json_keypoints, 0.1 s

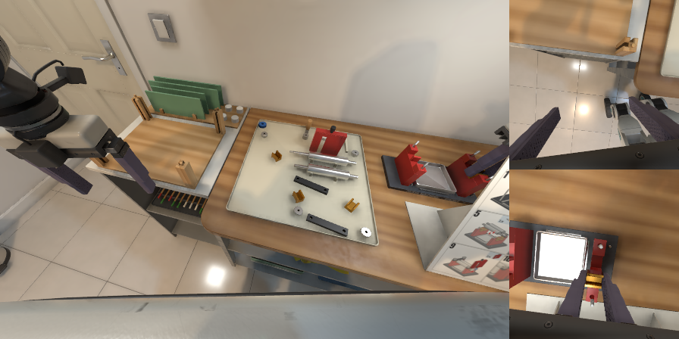R 432 -645 88, 3 -1 -100, -28 -96 0, 28. L 348 292 168, 0 0 -100, 0 -100 0, 128. Base. Camera 142 2 493, 61 -1 -79, -2 -100 0
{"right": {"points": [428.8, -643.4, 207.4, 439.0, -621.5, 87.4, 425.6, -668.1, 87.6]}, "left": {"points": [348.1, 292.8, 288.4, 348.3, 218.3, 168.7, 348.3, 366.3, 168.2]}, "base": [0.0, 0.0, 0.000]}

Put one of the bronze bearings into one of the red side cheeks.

{"right": {"points": [427.8, -645.0, 190.5, 431.3, -636.2, 70.5, 425.7, -655.4, 70.6]}, "left": {"points": [350.0, 290.2, 289.0, 350.0, 216.1, 169.1, 350.0, 364.1, 168.9]}}
